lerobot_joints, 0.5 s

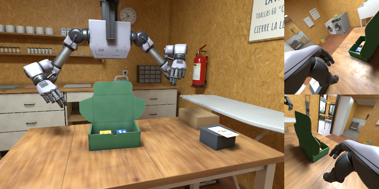R joints -4 35 120 64 -67 -1, 442 -261 178, -6 42 -90, 90 41 13, 55, tips 15 12 124, 24 82 125, 5 82 125, -11 40 66, -27 38 59. L joints 6 43 129 54 -80 8, 470 315 279, 4 -13 -99, -91 41 -9, 38, tips 15 -20 124, 23 -73 125, 5 -74 125, -11 -40 66, -27 -38 59. Torso joints 539. Base. Camera 1350 -54 380, -96 22 -17, 22 98 2
{"right_j1.pos": -4.0, "right_j2.pos": 35.1, "right_j3.pos": 119.5, "right_j4.pos": 64.2, "right_j5.pos": -67.3, "right_j6.pos": -0.9, "right_grip.pos": 58, "right_thumb_x.pos": 14.8, "right_thumb_y.pos": 11.5, "right_thumb_z.pos": 124.4, "right_index_x.pos": 23.6, "right_index_y.pos": 81.6, "right_index_z.pos": 125.4, "right_middle_x.pos": 5.0, "right_middle_y.pos": 82.3, "right_middle_z.pos": 125.2, "right_ring_x.pos": -11.3, "right_ring_y.pos": 40.1, "right_ring_z.pos": 65.8, "right_little_x.pos": -27.1, "right_little_y.pos": 37.9, "right_little_z.pos": 59.2, "left_j1.pos": 5.8, "left_j2.pos": 42.6, "left_j3.pos": 128.6, "left_j4.pos": 53.5, "left_j5.pos": -79.9, "left_j6.pos": 7.6, "left_grip.pos": 40, "left_thumb_x.pos": 14.6, "left_thumb_y.pos": -20.5, "left_thumb_z.pos": 124.3, "left_index_x.pos": 22.9, "left_index_y.pos": -73.4, "left_index_z.pos": 125.2, "left_middle_x.pos": 5.0, "left_middle_y.pos": -74.0, "left_middle_z.pos": 125.2, "left_ring_x.pos": -11.3, "left_ring_y.pos": -40.0, "left_ring_z.pos": 66.0, "left_little_x.pos": -27.1, "left_little_y.pos": -37.9, "left_little_z.pos": 59.2, "t1.pos": 538.7, "forward.pos": 0.0, "left.pos": 0.0, "turn_left.pos": 0.0}

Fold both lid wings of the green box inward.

{"right_j1.pos": -1.0, "right_j2.pos": 19.6, "right_j3.pos": 126.0, "right_j4.pos": 49.7, "right_j5.pos": -73.1, "right_j6.pos": 8.2, "right_grip.pos": 41, "right_thumb_x.pos": 15.8, "right_thumb_y.pos": 22.5, "right_thumb_z.pos": 123.5, "right_index_x.pos": 23.2, "right_index_y.pos": 74.9, "right_index_z.pos": 124.4, "right_middle_x.pos": 5.0, "right_middle_y.pos": 73.4, "right_middle_z.pos": 124.2, "right_ring_x.pos": -11.4, "right_ring_y.pos": 39.9, "right_ring_z.pos": 65.4, "right_little_x.pos": -27.1, "right_little_y.pos": 37.9, "right_little_z.pos": 58.2, "left_j1.pos": 4.2, "left_j2.pos": 17.6, "left_j3.pos": 125.5, "left_j4.pos": 47.8, "left_j5.pos": -80.3, "left_j6.pos": 5.4, "left_grip.pos": 41, "left_thumb_x.pos": 14.6, "left_thumb_y.pos": -19.6, "left_thumb_z.pos": 124.3, "left_index_x.pos": 22.7, "left_index_y.pos": -74.0, "left_index_z.pos": 125.2, "left_middle_x.pos": 5.0, "left_middle_y.pos": -74.8, "left_middle_z.pos": 125.2, "left_ring_x.pos": -11.5, "left_ring_y.pos": -39.7, "left_ring_z.pos": 65.8, "left_little_x.pos": -27.4, "left_little_y.pos": -37.8, "left_little_z.pos": 59.3, "t1.pos": 538.8, "forward.pos": 0.0, "left.pos": -0.2, "turn_left.pos": 0.0}
